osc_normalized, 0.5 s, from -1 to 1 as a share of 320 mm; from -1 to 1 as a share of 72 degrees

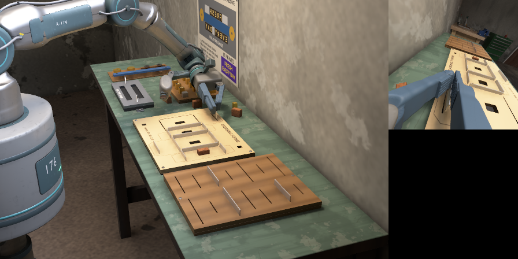R 546 361 36, 38 -86 -35, -91 -42 3, 1. Base. Camera 681 -1115 651, -12 90 -42, 99 12 -3

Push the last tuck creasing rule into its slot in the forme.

[0.006, 0.001, -0.022, -0.001, 0.008, 0.006, 1.00, 0.000, 0.000, 0.000]
